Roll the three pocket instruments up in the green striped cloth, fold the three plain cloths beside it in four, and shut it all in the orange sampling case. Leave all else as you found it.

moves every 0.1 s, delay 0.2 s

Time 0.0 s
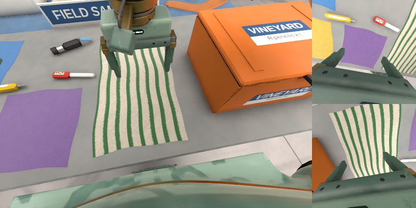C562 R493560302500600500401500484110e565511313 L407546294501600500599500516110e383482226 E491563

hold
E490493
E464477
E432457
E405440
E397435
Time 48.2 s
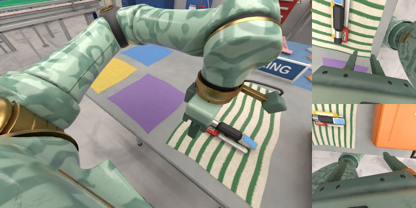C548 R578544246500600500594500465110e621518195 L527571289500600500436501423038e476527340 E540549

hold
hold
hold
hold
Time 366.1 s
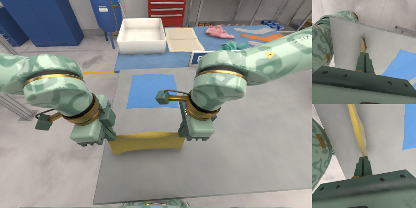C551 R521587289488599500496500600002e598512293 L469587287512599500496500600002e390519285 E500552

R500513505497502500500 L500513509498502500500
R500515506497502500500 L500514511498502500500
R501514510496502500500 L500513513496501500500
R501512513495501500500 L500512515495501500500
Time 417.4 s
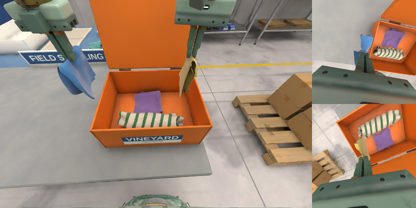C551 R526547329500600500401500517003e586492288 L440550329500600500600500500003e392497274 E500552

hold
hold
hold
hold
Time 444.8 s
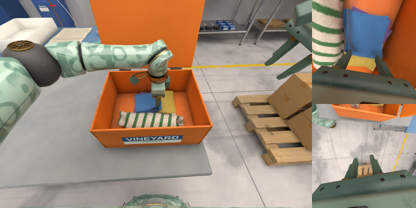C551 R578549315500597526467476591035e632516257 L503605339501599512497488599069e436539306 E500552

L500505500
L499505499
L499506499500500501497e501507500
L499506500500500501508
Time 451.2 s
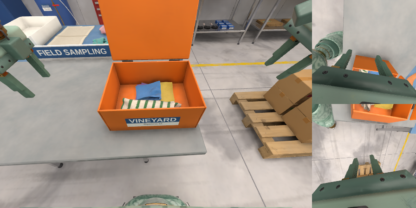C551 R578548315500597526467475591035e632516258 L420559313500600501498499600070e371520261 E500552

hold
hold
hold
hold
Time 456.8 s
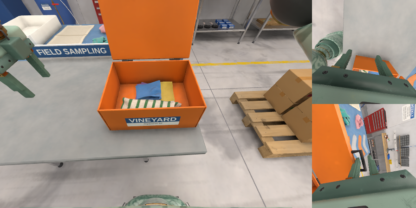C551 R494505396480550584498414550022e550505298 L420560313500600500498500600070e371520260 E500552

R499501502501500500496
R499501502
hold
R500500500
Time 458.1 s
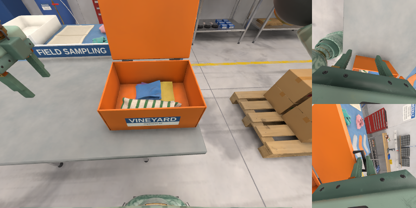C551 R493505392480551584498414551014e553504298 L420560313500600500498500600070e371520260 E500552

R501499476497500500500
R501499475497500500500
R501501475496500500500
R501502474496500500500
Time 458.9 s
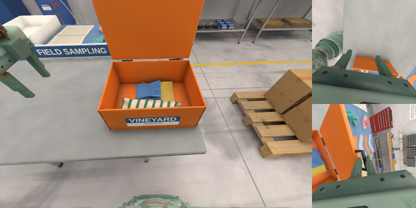C551 R494504372479557580497418558014e566497296 L420560313500600500498500600070e371520260 E500552

R500508475495500500500
R500508475495499500500
R501509475496499500500
R501509475496500500500
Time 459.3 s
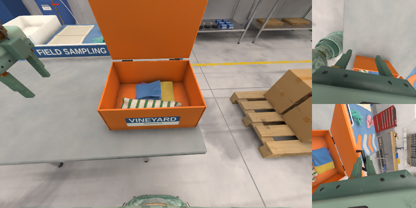C551 R495507361479561577497421562014e571495294 L420560313500600500498500600070e371520260 E500552

R500509475496500500500
R500510476496500500500
R500511476496500501500
R500511476496500500500e507503500
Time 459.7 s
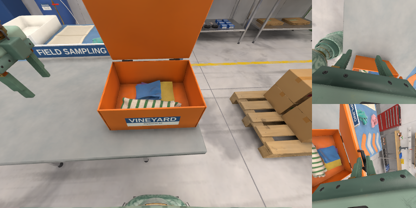C551 R495511351479564574497424565013e575493292 L420560313500600500498500600070e371520260 E500552

R501511477496499500500e506503501
R501512477497499500500
R501513478497500500500
R501513479497500500500
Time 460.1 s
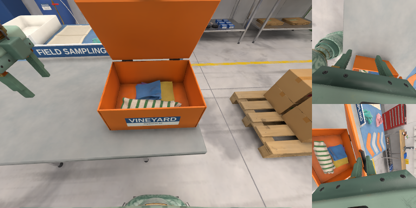C551 R496516341478568570497427569013e578494292 L420560313500600501498499600070e371520260 E500552

R500513481496500500500
R500512484
R500510486498500500500
R500506492
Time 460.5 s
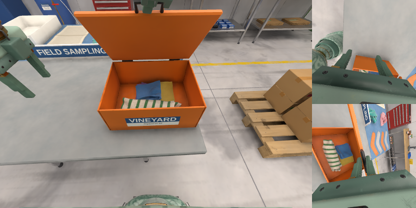C551 R496521333478570568497430572013e579495292 L420560313500600500498500600070e371520260 E500552

R500502497499500500500
hold
hold
R500502496
R501505493499500500500
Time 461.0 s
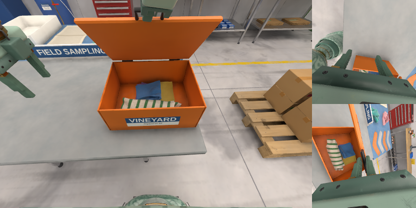C551 R496523331478571567497431573013e580495292 L420560313500600500498500600070e371520260 E500552

R501507490498500500500
R500510488498500500500
R500513486498499500500
R501515484497499500500
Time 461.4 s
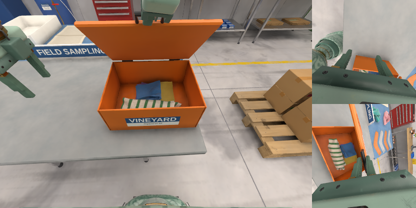C551 R496525328478572565497433574013e580495292 L420560313500600500498500600070e371520260 E500552

R501516483497500500500
R501518483497500500500
R501519483497500500500
R501520484496500500500
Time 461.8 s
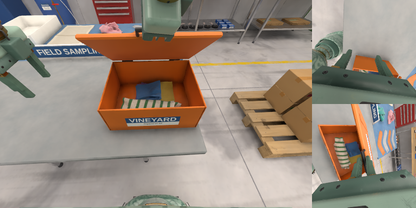C551 R496531323478574563497435576013e581497293 L420560313500600500498500600070e371520260 E500552

R500521485496500500500
R500521485497500500500
R500521485497500500500
R501522486497500500500
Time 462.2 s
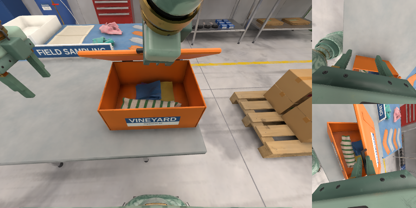C551 R497540315478578559497439579013e580500295 L420560313500600500498500600070e371520260 E500552

R501522488496500500500
R500523488496500500500
R500523489497500500500
R500523490497499500500
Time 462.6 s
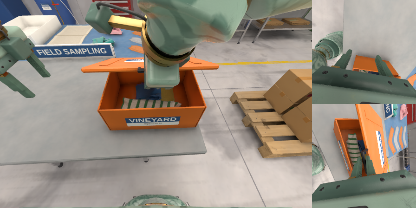C551 R497550310478580555497443582013e579504297 L420560313500600500498500600070e371520260 E500552

R500522491497499500500
R501521492497500500500
R501520493497500500500
R501519494
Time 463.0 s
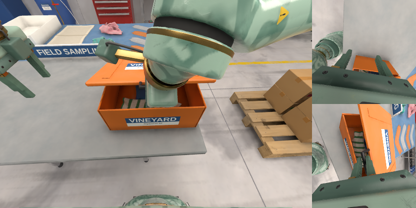C551 R497558306477582552496446584013e578508299 L420560313500600500498500600070e371520260 E500552

R500517495498500500500
R500516496498500500500
R500513497498500500500
R501512497498500500500
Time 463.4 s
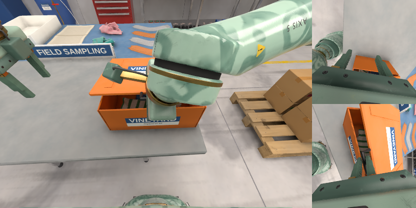C551 R497567304477584549496449586013e577514301 L420560313500600500498500600070e371520260 E500552

R501511497
R500510498499500500500
R500508498499500500500
R500506499499500500500
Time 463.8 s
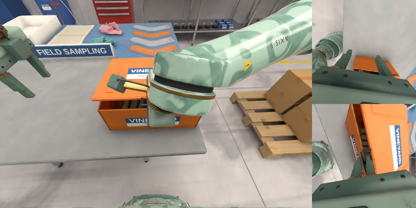C551 R497573303477585547496451587013e577517302 L420560313500600500498500600070e371520260 E500552

R500503499
hold
hold
R500501500500500500497e499505501
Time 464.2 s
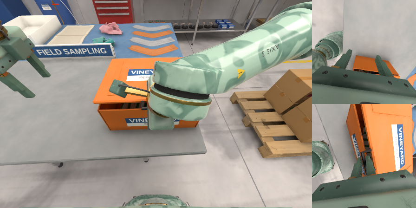C551 R497575303477586546496452588013e577518303 L420560313500600500498500600070e371520260 E500552

hold
R501502500499500500489
R501501499
R501502499
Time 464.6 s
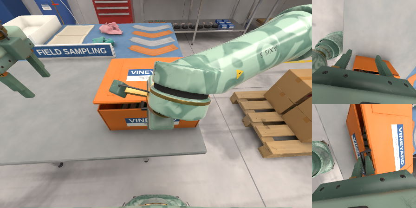C551 R497575303477586546496452588010e577519303 L420560313500600500498500600070e371520260 E500552

R501503499
R501503499
R501502499
hold
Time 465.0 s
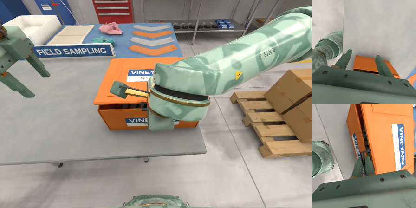C551 R497576303477586546496452588010e577520303 L420560313500600501498500600070e372520260 E500552

R501501499
hold
hold
hold
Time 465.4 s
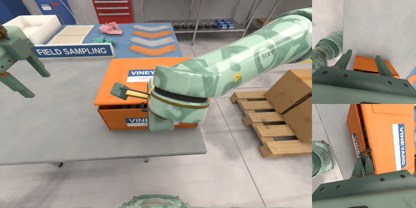C551 R497577303477586546496452588010e577520303 L420560313500600500498500600070e372520260 E500552

R501501499
R501503499499500500500
R501504499
R501504499
R501504499499500500500
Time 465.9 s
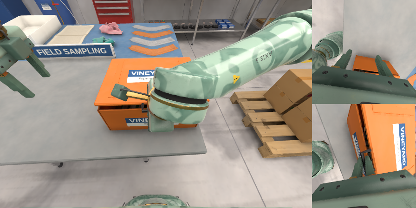C551 R497578302477586545496453588010e577521303 L420560313500600500498500600070e372520260 E500552

R501504499
R501504499
R501505499499500500500
R501505499
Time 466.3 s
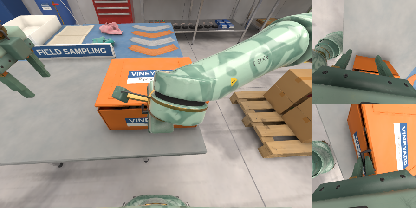C551 R497579302477586545496453588010e577522304 L420560313500600501498500600070e372520260 E500552

R501505500
R501506500
R501507500498501500500
R501507500
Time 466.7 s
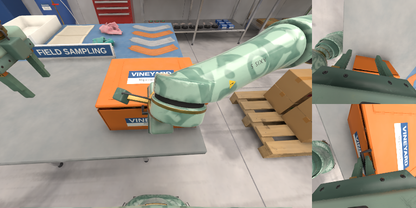C551 R497580302477586545496453588010e577522304 L420560313500600501498499600070e372520260 E500552

R501507500
R501507500
R501507500
R501507500
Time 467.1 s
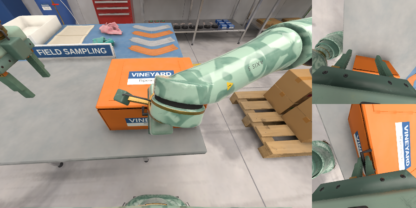C551 R497582302477587544496454589010e577524304 L420560313500600501498499600070e372520260 E500552

R501507500
hold
R500500500500500500500
hold
hold
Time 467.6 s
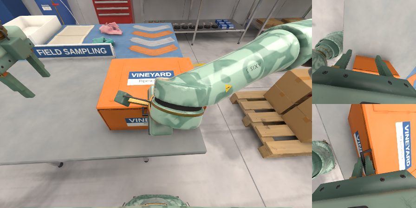C551 R497582302477587544496454589010e577524304 L420560313500600501498499600070e371520260 E500552

hold
hold
hold
R501500500499500500500
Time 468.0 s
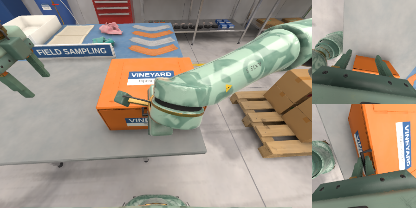C551 R497582302477587544496454589010e577524304 L420560313500600501498499600070e371520260 E500552

hold
R501499500500500500510
R501499499500500500508
R501497498500500500508
R501495496
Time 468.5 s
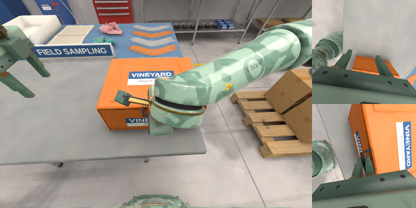C551 R497582302477587544496454589020e577524304 L420560313500600500498500600070e372520260 E500552

R501492495
R502489493
R504486493500500500505
R505484494
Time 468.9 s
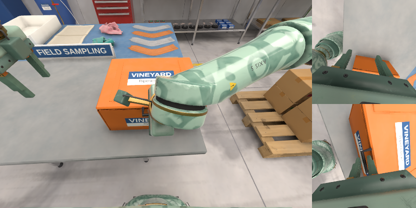C551 R498580301477587544496454589019e577522304 L420560313500600500498500600070e371520260 E500552

R507482497500501500508
R509478499
R512475500500500500509
R516476501
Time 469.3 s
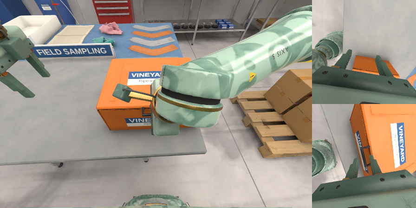C551 R500573299477587544497454589032e580517302 L420560313500600500498500600070e371520260 E500552

R519480501500500500505
R522484502499500499500
R527487503498500499506
R533490504498500499500
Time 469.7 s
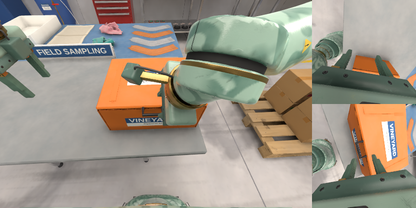C551 R506564299477587544497454589046e587514299 L420560313500600500498500600070e371520260 E500552

R538491505497500498506
R541491506496500497500
R544492506495500497505
R546493507495500497500
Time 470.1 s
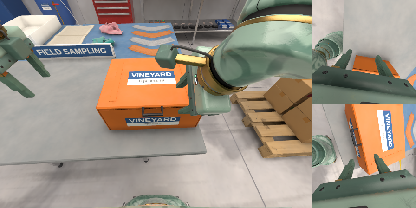C551 R521559301479589540495458591058e607514288 L420560313500600500498500600070e371520260 E500552

R547494507495501497506
R546494507495501497500
R545495507495500497505
R543495507495500497500
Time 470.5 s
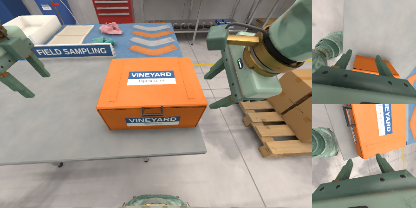C551 R541556304482593534494465593069e623518274 L420560313500600500498500600070e371520260 E500552

R539495506496501497506
R534496505496501497500
R527497504497500498500
R516498502
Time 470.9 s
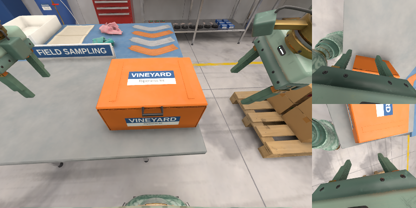C551 R558554307485595528493471596080e630521263 L420560313500600500498500600070e371520260 E500552

hold
R500499500
hold
hold
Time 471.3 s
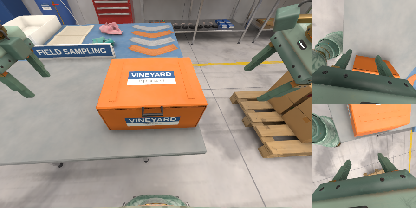C551 R564554308486596526493473596080e632522260 L420560313500600500498500600070e371520260 E500552

hold
hold
hold
hold
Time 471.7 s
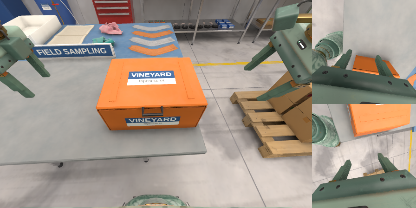C551 R564553308487596526493473596080e632522260 L420560313500600500498500600070e371520260 E500552

hold
hold
hold
hold
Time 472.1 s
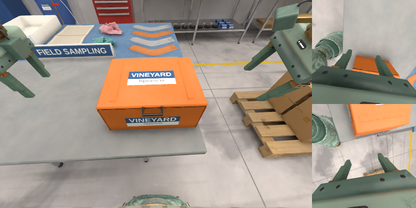C551 R564553308487596526493473596080e632522260 L420560313500600500498500600070e371520260 E500552

done
